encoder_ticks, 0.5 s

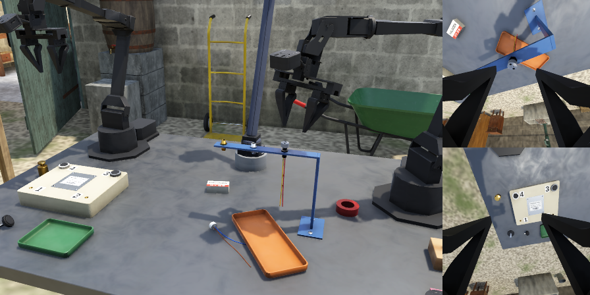R joints -1 -20 91 2 109 1, 300 -467 323, 0 4 -100, 2 100 4, 66. L joints 59 -13 101 -8 76 35, 265 190 246, 26 -15 -95, 42 91 -3, 52. Camera 1029 362 507, -84 -38 -38, -41 91 -1
2036,1825,3082,2074,3283,2059,66,2715,1905,3200,1952,2915,2447,52

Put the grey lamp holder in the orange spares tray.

2036,1825,3082,2074,3283,2059,66,2710,1945,3234,1947,2836,2449,34
